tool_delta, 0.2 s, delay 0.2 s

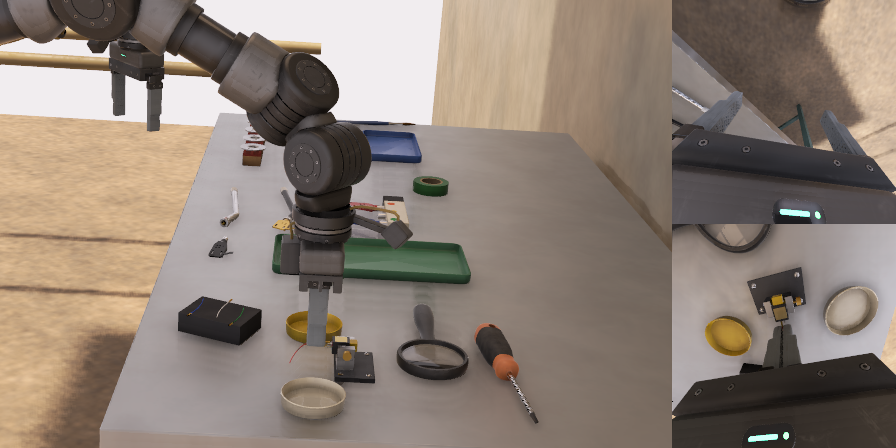R 11 526 1152, 0 100 0, 1 0 -100, 1. L -316 457 1851, 0 100 0, -62 0 78, 110. Camera 567, 2 32 95, 100 -6 0

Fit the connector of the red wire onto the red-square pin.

R490500500500500500499 L500501500500500500500
